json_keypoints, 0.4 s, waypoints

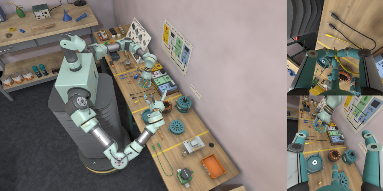R 503 -86 302, 15 93 -34, 97 -20 -11, 142, tips 0 -82 147, 71 41 147, -71 41 147. L 426 166 134, -26 -28 -93, 22 92 -34, 8, tips 0 14 132, 7 -4 138, -12 -7 132. Base. Camera 371 -786 1220, 4 62 -78, 100 -7 0
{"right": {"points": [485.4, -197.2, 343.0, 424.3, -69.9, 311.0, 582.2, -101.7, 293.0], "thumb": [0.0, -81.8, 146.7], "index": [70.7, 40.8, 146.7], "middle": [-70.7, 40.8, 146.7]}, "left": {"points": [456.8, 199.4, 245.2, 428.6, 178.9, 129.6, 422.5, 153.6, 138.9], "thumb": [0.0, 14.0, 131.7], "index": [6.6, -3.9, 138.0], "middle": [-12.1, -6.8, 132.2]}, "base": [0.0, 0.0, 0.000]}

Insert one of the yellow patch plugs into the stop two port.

{"right": {"points": [485.4, -196.5, 343.2, 424.2, -69.2, 311.1, 582.1, -101.1, 293.0]}, "left": {"points": [471.0, 337.9, 263.4, 475.7, 320.0, 144.4, 462.6, 305.2, 147.8], "thumb": [0.0, 3.4, 124.0], "index": [1.2, -1.2, 134.7], "middle": [-0.1, 5.1, 119.5]}}
